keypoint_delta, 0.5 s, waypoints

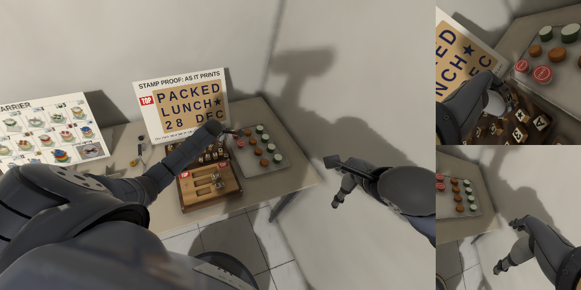R 328 448 208, 0 100 0, 49 0 87, 96, tips 15 -12 123, 21 106 124, 4 106 125, -13 107 122, -28 104 102. L 14 668 539, 0 100 0, -16 0 -99, 7, tips 15 -30 124, 15 -61 125, 6 -43 74, -10 -40 66, -21 -39 59. Base. Head 29 52. Camera 709, 0 79 61, 100 0 0

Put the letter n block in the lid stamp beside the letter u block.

R500500500 L486423435505501515497500502t501487497i501511497m500500495r500500495l501500495 B500500500
